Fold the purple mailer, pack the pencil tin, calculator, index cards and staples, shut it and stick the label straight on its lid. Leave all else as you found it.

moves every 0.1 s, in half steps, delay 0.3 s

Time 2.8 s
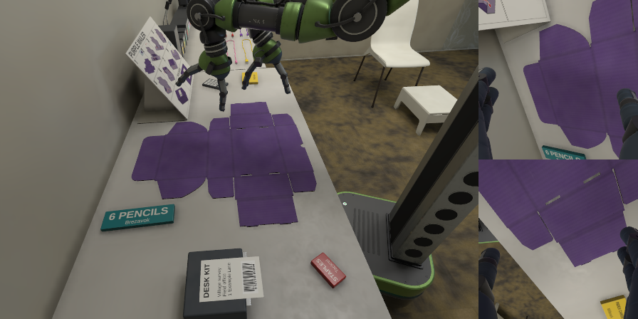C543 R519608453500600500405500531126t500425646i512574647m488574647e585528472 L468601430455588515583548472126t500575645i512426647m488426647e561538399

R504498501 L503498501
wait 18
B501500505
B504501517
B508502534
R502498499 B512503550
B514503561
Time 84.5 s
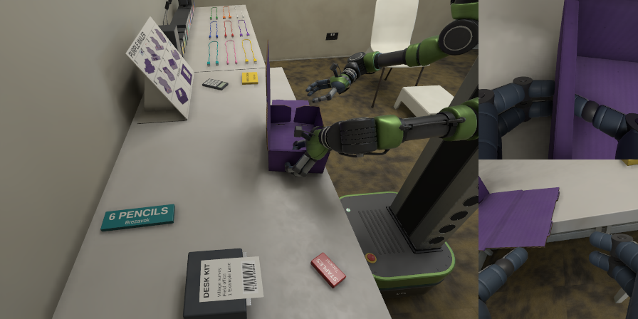C543 R570640492410542489492508599065t500458641i512540642m488540642e668574462 L532638387439579507508498600004t500511628i512490630m488490630e649577371

R462516506 Lm500504498
R455506506499500498500 Lt500494497
R455496504497500497500
R461484499492498496500 Li500505498
R470472494487496494500
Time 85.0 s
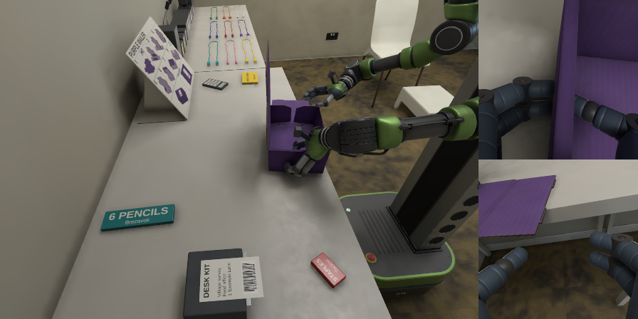C543 R569648493409540489491508599065t500458641i512540642m488540642e665575466 L532638387439579506508498600004t500511628i512490630m488489630e648577371

R479462490481494490500
R486454486476494487500
R489450481474492486500
R486450473471492485500
R481452466470490483500
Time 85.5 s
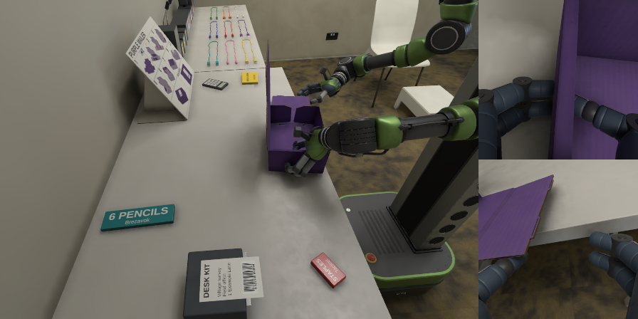C543 R562644492411543484490516598065t500458641i512540642m488540642e663576470 L532638387439579507508498600004t500511628i512490630m488489629e648577371

R477454461467488480500
R475456456465488481500
R471458451465488479500
R467460444465490479500t500499501
R463462441465490479500
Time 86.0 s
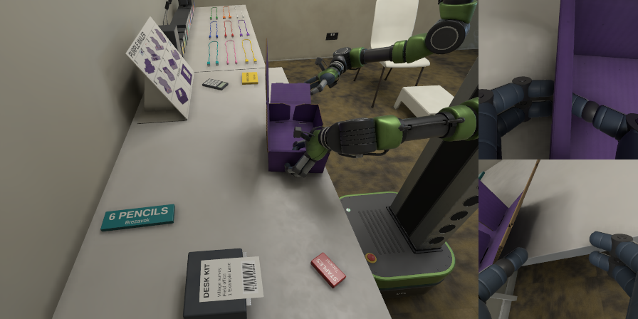C543 R559634486418548469487537592064t500459640i512540642m488540642e663576471 L532638387440579507508498600005t500511628i512489630m488490629e648577371

R464466437466490478500
R463470435469492479500
R463474435472494481500
R465480434474498482500
R466484436479500484500
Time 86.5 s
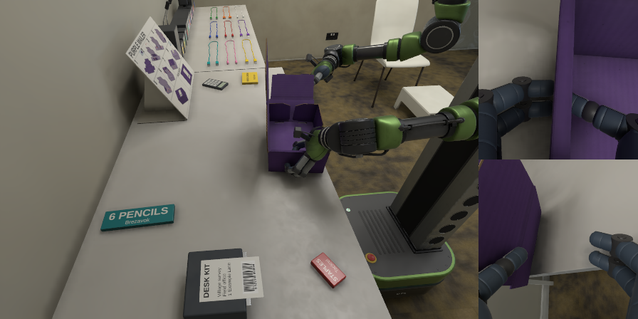C543 R553626474428550451488560579065t500458641i512540642m488540642e660577476 L532638387440579507509498600005t500511628i512489630m488490629e648577371

R466488436482500485500t500500499
R468492435484502485500
R470496434488502485500
R473496438491504486500
R474496441494504489500t500498500
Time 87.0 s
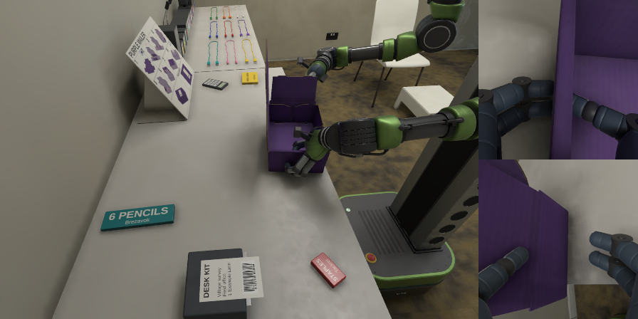C543 R546623461435550442494573569064t500459641i512540642m488540642e658577479 L532638387440579507508498600005t500511628i512489630m488489629e648577371

R477496444497504491500
R480498446501504491500t500496501
R482500451510502492500
R487502458518500491500
R490506467528498490500t500498501
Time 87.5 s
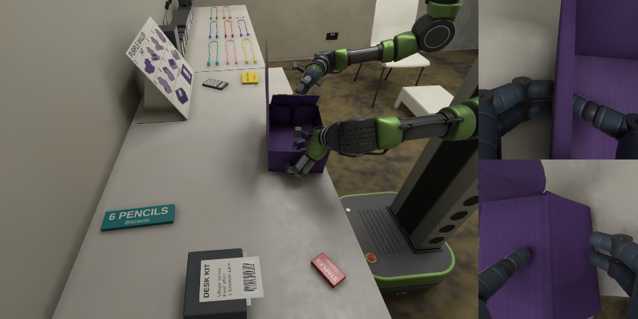C543 R542622450438552441502577564063t500460640i512540642m488540642e656577480 L532638387440579506508498600005t500511628i512489630m488489629e648577371

R494508477536494487500
R496510482542494487500
R497512486544492486500
R495512487544494486500t500501500m500499500
R496512489544494486500
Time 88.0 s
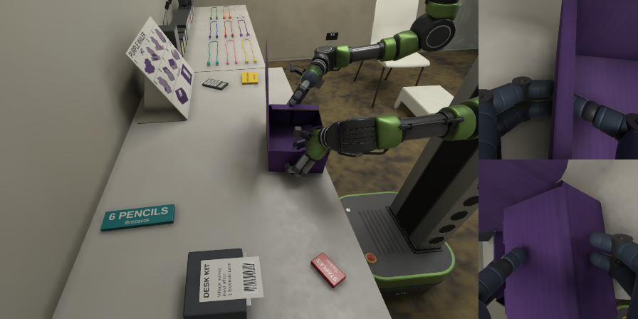C543 R540622443443564449507566575067t500456641i512540642m488541642e656577481 L532638387440579506508499600005t500511628i512489630m488489629e648577371

R496514489546496485500t500502500
R497514491546496487500
R497512491545498488500
R497512492541498489500t500501500
R498510494533500492500t500501500
